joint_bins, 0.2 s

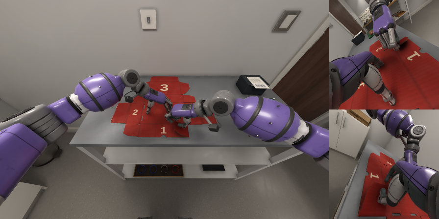R joints 81 50 -66 113 79 -45 -18, 464 -46 25, 7 19 -98, 33 92 21, 12, tips 17 28 107, 17 65 107, 6 44 75, -10 40 66. L joints 92 30 -68 80 91 -64 -46, 549 30 14, 2 -2 -100, -8 100 -3, 96, tips 14 11 123, 21 -101 126, 5 -101 124, -12 -103 122. Torso joints 384. Base. Head 0 48. Camera 177 0 442, 67 0 -74, 0 -100 0

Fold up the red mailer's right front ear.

138 130 135 121 145 117 120 32 128 128 128 128 128 128 128 128 128 128 128 128 128 128 128 128 128 128 128 217 128 126 128 128 130 129 128 128 128 128 128 128 128 128 128 128 128 128
